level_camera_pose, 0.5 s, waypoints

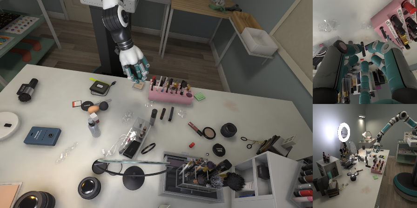R -10 474 498, 39 91 -16, 91 -41 -10, 29, tips 0 -22 147, 22 -7 147, 13 18 147, -13 18 146, -21 -7 147. Base. Camera 661, 12 80 59, 99 -14 0
R498619374539591484591459490029t500500500i500500500m500500500r500500500l500500500 B500500500

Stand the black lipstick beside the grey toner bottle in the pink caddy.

R498620372518595473576505565029
